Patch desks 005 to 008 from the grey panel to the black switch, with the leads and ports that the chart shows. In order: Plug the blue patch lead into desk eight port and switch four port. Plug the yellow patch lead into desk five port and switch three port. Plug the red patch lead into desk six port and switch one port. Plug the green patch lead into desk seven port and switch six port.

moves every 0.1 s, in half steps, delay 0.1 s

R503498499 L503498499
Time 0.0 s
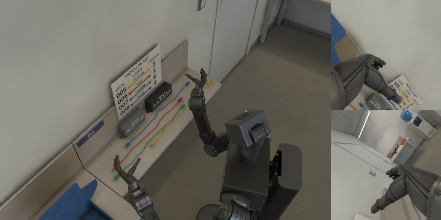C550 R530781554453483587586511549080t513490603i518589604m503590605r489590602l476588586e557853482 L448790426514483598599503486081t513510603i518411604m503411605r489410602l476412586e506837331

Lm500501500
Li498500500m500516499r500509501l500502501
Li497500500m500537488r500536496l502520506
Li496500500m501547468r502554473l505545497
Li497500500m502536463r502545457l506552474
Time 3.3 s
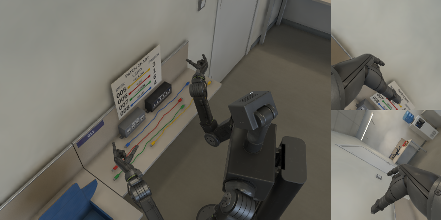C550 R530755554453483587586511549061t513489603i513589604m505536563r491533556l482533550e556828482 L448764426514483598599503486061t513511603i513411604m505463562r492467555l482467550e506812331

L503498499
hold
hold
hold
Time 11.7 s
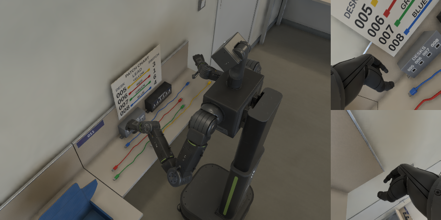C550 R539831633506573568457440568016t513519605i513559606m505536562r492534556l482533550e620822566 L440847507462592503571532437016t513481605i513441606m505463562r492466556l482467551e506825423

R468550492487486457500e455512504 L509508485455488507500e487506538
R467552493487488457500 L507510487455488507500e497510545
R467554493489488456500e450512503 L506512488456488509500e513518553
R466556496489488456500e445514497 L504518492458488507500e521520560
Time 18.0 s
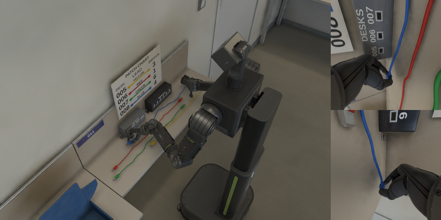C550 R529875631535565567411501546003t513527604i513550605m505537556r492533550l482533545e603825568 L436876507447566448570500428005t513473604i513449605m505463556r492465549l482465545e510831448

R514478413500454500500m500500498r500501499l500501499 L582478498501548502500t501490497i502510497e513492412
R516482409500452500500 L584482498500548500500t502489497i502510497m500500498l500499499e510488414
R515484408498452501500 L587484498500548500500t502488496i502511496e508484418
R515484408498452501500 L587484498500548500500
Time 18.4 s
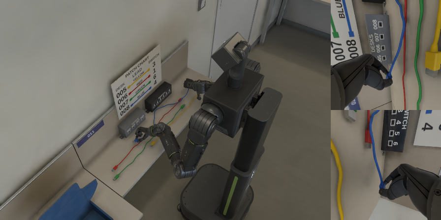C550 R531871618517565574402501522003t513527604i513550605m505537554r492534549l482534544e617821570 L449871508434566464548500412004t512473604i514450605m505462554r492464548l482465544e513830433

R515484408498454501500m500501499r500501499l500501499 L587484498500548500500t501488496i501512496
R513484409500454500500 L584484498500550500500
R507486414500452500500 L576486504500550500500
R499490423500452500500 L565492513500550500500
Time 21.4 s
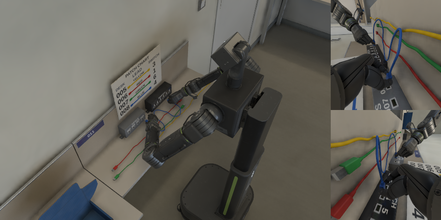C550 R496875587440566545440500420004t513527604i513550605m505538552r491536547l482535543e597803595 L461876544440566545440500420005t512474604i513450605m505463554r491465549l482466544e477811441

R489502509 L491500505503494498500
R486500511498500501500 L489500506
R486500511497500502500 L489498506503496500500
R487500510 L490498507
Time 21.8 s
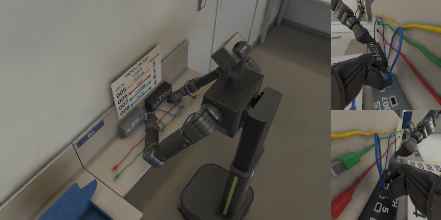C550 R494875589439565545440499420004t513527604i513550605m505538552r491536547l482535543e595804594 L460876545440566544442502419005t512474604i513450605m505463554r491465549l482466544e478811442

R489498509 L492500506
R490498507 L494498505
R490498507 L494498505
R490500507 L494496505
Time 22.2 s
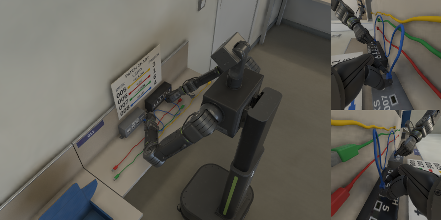C550 R492875591438565544440497420004t512527604i513550605m505538552r491536547l482535543e592804594 L458876546439566544443502418005t512474604i513450604m505463554r491465549l482466544e478812443

R491498505 L492496506t501493499m500500501l500500501
R492498506 Lt501492498i501506498
R492500506 L494498505t500493499i500505499m500500499r500500499l500500499
R494500505 Lt500494498i500504499m500500499l500500499
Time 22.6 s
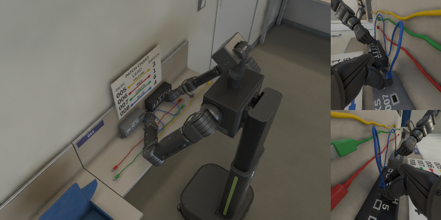C550 R491875592438565544440498420004t513527604i513550605m505538552r491536547l482535543e591803595 L457876547439566544443502418004t513474604i514450604m505463555r491465549l482466545e477811444

Li500505499m499500500
Lt499492498i501507498m500500501
Lt499491498i501508498m500500499r500499500
Lt500490497i502509497r500499499
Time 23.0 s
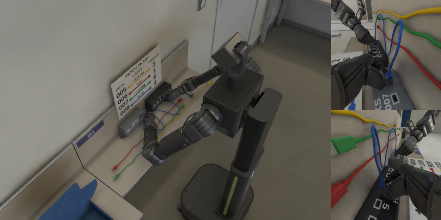C550 R490875592438566544440498420004t513527604i513550605m505538552r491536547l482535543e590803595 L457875547439566544443502418004t513473604i513450605m505463554r491465548l482466544e477811445

Lt500488496i502511496l500499499
Rt502519492i504480491m500500501 Lt501481492i503518492
R498498504t503526488i506474486 L496498501t502473488i505525487
R496498505t503527488i506473486 L494498502t502473488
R496498508i506473485 L490500503t502473488i505525487
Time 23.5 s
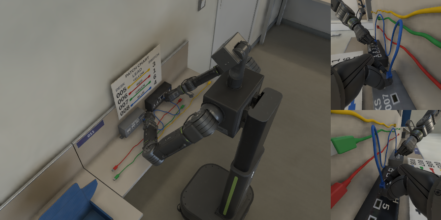C550 R490875592438566544440497420003t514528604i513549605m505538553r491536547l482535543e590803595 L456875547439566544443502418003t514472604i513451605m505463553r491464547l481465543e477811445

R495500509t502527487m500500499 L486500505
R492502509 L486502508
R492502509 L488502507
hold
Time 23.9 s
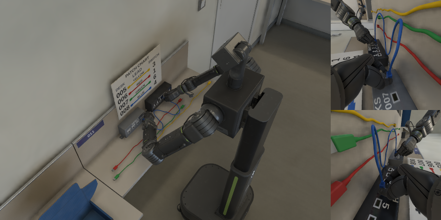C550 R490875592438566543441497420003t514528604i513549605m506538553r491536547l482535543e589803595 L455875548439566545443502418003t513472604i514451605m505463553r491464547l481465543e476810446

R495500506 L491500505
R498500501 L497500502
R500500500 L498498501
hold
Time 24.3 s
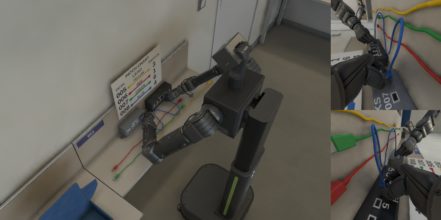C550 R490875592438566543441497420003t514528604i513549605m506538552r491536547l482535543e589803595 L455875548439566545443502418003t514472604i514451605m505463553r491464547l481465543e476810446

L498500501
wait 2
R498500504 L497500502
R496500505 L494500502
R495500509 L491500505
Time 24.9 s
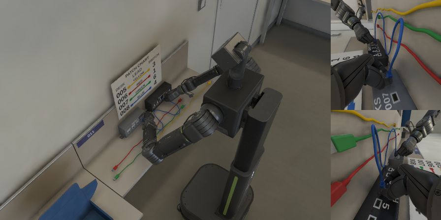C550 R490875592438566544441497420003t514528604i513549605m506538552r491536547l482535543e590803595 L455876548439566544443502418003t514472604i514451605m505463553r491464547l481465543e476810446

R491500512 L485500507
R489502516 L482500509t501473488i505526486m500499499
R486502518 L479500511
R485502519 L477502513
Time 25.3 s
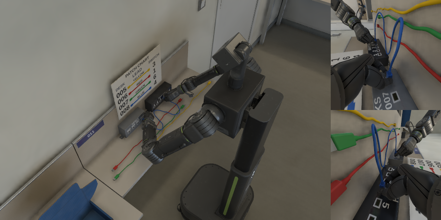C550 R490875593438566543441497419003t514528604i513549605m506538552r491536547l482535543e589803595 L455875548439566545442503418003t514472604i514451604m505462553r491464547l481465543e475810447

R483502521 L477504513
Rt500526488i506472485 L482502509
Lt502473487i505525487
R490502513
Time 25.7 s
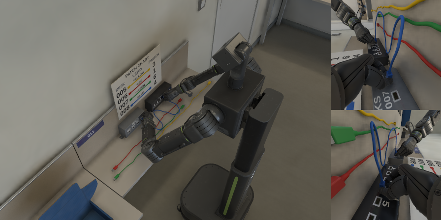C550 R488875594438566543441497419002t515529603i513550605m506538552r491536547l482535543e587802595 L454875549439566545442503418003t515472604i514451604m505462552r491464547l481465543e475809448

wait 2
R492502509 L488502504
R496500505t499525489 L492500503
R498500501 L497500500
R503500498 L502498499
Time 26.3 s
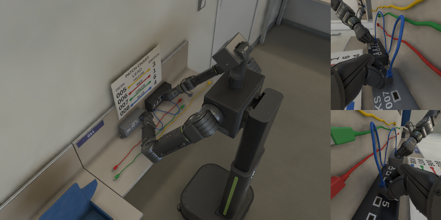C550 R489875594438566543441497420002t515529604i513550605m506538552r491536547l482535543e587802595 L454875549439566545442502418003t515472604i513451604m505462552r491464547l481465543e475809448

R505500496 L503498498
R505498496 L505498496
hold
hold
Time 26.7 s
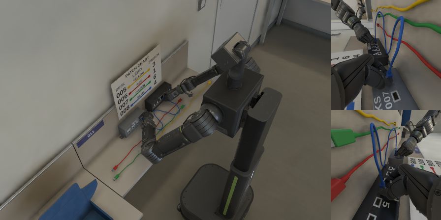C550 R489875593438566544440497420003t513528604i513550605m506538552r491536547l482535543e589803595 L454875549439566544443502418003t514472604i513451605m505462552r491464547l481465543e475809447

R502498499 L502498499t501480492i504519491
R500498500 L498498501t499488496i502511496r500499499
R498498501
Li502512496
Lt500485495i503515495
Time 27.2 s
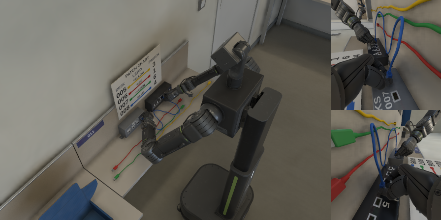C550 R489875593438565544440497420003t513528604i513550605m506538552r491536547l482535543e589803595 L454875549439566544443502418004t514473604i513450605m505462552r492463547l481465543e475810447

Lt500482493i503517493
Lt501479492i504520491
Lt501476490i503522489
Rt500514495i503484494 Lt500488496i502512496
R502498499t501500500i500499500 Lt501500500i501500500
Rt500499500i500501500 L499498498t500501500i501499500
Rt499498500i499501500 Lt500502500i501498500
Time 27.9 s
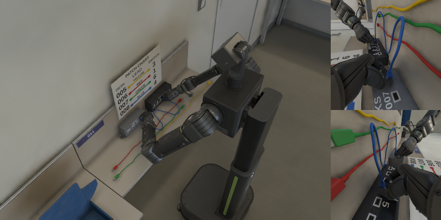C550 R489875593438565544440497420005t514527604i513551606m506538552r491536547l482535543e589803595 L454875549439566544443502418005t514474604i514450605m505462552r492463547l481465543e475810447

Rt499498500i499501500 Li501498500
Rt500498500i500502500 L502498499t499503500i500497500
Rt500494500i500507499m500499504r500500502l500500502 Lt499505500i499493500m500501504r500502503l501502502
Rr500499503l500499503 Lt499505500m500501505r500501503l500501502
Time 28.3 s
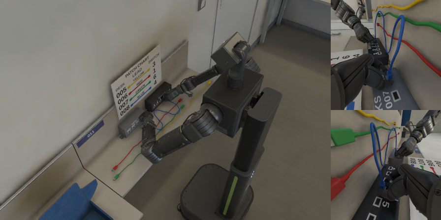C550 R489875593438565544440497420008t513525604i513553606m506538552r491536547l482535543e589803595 L454875549439566544443502418009t514476604i514447605m505462552r492463547l481465543e475809447

Rt499495500i500505500m500499507r500499506 Lr500501503l500501504
Rm500499506r500499505l501499504 Li499498500m500500505r500501506l500501503
R503496498m500500505l500500503 L503498498t499501500m500500505l501502503
R505492496m500500502 L505494496l501501503
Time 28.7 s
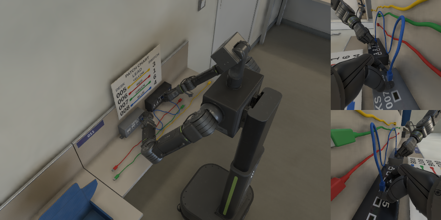C550 R489875593438565544440497420016t513519604i513559605m506536560r491534553l482534547e589803595 L454875549439566544443502418015t513480604i513441605m505463559r492465552l481467547e475809447

R512484496500502500500m500500502r500500502l500500501 L507488492m500500503l501500503
R519476495500506500500 L510482490500498500500r500500501l500500502
R532470498500512500500 L513476485499494498500l500500501
R546466507500522500500l501500501 L520470480500488497500
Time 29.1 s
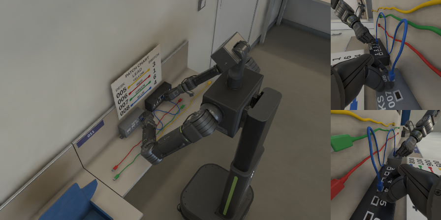C550 R491873593440566545439498421016t513519604i513559605m506536562r491534555l482534549e591802596 L455873548439566544443502418016t513481604i513441605m505463562r492466555l482467550e475809445

R558468516500530500500 L522468476502480499500
R565470526500538500500 L521468471500472500500
R570472535500544500500l500499501 L519470465500466500500
R573474539500546500500 L518472464500462500500
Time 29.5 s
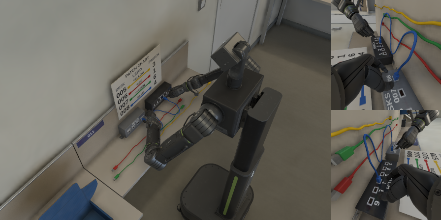C550 R502867597451566556424498436016t513519604i513559605m506536562r491534555l482533550e607803593 L459868543434567534456503410016t513481604i513441605m505463562r492466555l482467550e481814437

R575476541503548500500 L516474465500458500500
R573482539503548500500 L516478465500458500500
R571488539502548499500 L516484465499458498500
R569494537500548500500 L516492465499458498500
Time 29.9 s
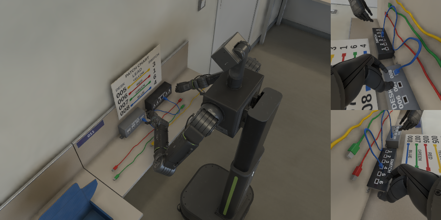C550 R513864604465566566411498455016t513519604i513559605m506536562r491534555l482533550e616805589 L461864538429567520475503403016t513481604i513441605m505463562r492466555l482467550e489819434

R568498536500548500500e536510472 L514496466498456501500
R568502536500550500500 L516500468498456501500e556530507
R566504537502550499500 L517502467500458500500
R566504537502550499500 L517504467499458498500
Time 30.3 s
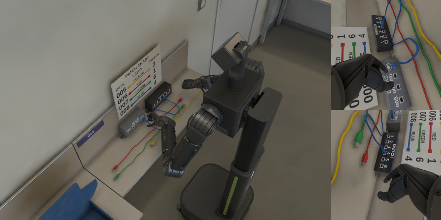C550 R525864611485567573402498482016t513519604i513559605m506536562r491534555l482533550e623807584 L463864531427568502500502400016t513481604i513441605m505463562r492466555l482467550e499825433

R565504536502548499500 L516504468499458498500
R565504536502548499500 L517504469497458500500
R566504537502548499500 L517504469498458501500
R566506537499550498500 L516506468500458500500
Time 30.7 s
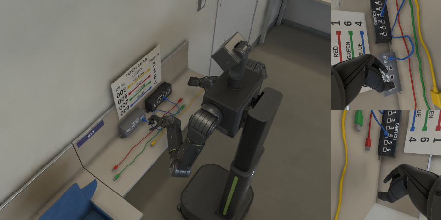C550 R537864617506567574400498509016t513519604i513559605m506536562r491534555l482533550e627808580 L466864525429569484524501403016t513481604i513441605m505463562r492466555l482467550e507829435

R568508539499548498500 L516508468500458500500
R571512539499548498500 L516514465499458498500e567518524
R573518542502546499500e504506489 L518520464497458500500e571518526
R577524544502544499500 L518526461497460500500e563514522
